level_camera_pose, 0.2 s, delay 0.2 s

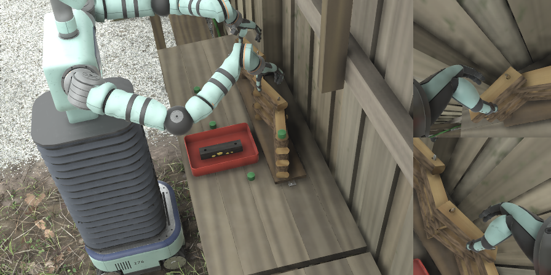R 86 1154 1350, 1 100 0, 88 -1 47, 59, tips 12 3 105, 20 75 106, 5 75 106. L 36 1154 1604, 0 100 1, -87 0 -49, 58, tips 12 -4 104, 20 -75 106, 6 -74 105. Base. Camera 1372, -8 72 69, 99 11 0
R521789587501600500588499547059t500500500i500500500m500500500 L509788651500600501413500451058t500500500i500500500m500500500 B500500500

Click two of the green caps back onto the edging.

R511780576501600500591499542058 L496781643500600501410500456059
